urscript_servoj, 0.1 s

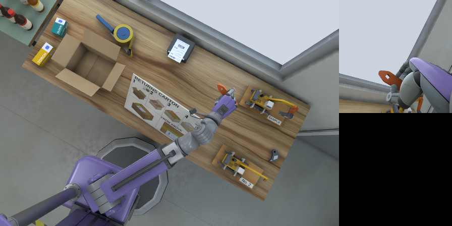R joints 35 109 47 32 -39 -17, 671 -319 331, 64 -2 -77, 70 -39 60, 7, tips 18 28 104, 18 66 106, 7 34 77, -9 30 70, -18 30 62. Torso joints 525. Base. Camera 387 -167 1416, 10 4 -99, 40 -92 1
servoj([0.6088, 1.8988, 0.047, 0.5523, -0.6746, -0.2928])
rq_move(236)
set_thumb([0.018, 0.028, 0.104])
set_index([0.018, 0.066, 0.106])
set_middle([0.007, 0.034, 0.077])
set_ring([-0.009, 0.030, 0.070])
set_little([-0.018, 0.030, 0.062])
set_torso([0.525])
set_base([0.000, 0.000, 0.0000])

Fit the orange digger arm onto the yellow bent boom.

servoj([0.7131, 1.8896, 0.032, 0.6858, -0.6953, -0.3203])
rq_move(247)
set_thumb([0.017, 0.030, 0.102])
set_index([0.018, 0.063, 0.104])
set_middle([0.007, 0.033, 0.077])
set_ring([-0.009, 0.030, 0.069])
set_little([-0.017, 0.031, 0.063])
